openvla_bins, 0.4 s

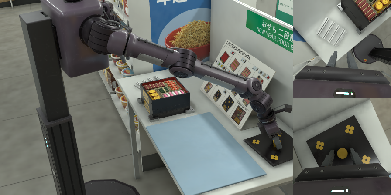R 535 183 1528, 44 78 45, 0 50 -87, 51. L -112 -208 1994, 35 88 33, -45 47 -76, 31. Base. Camera 980, -6 -87 -50

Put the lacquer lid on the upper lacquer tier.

128 128 128 128 128 127 25 128 128 128 128 128 128 71 128 128 128
